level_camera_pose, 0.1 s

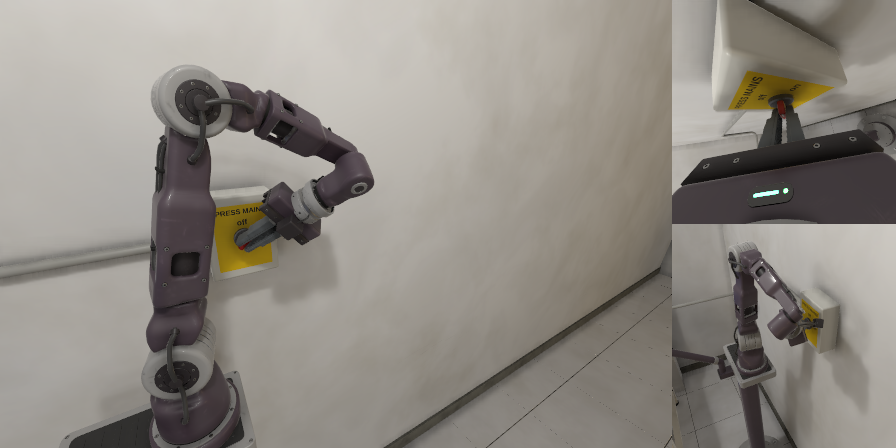R -176 218 505, -81 54 21, 58 75 31, 10. Camera 1428, 0 34 94, 100 0 0
R456554376419554521558575531010

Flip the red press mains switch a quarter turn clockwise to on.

R456554376411543517546585525000
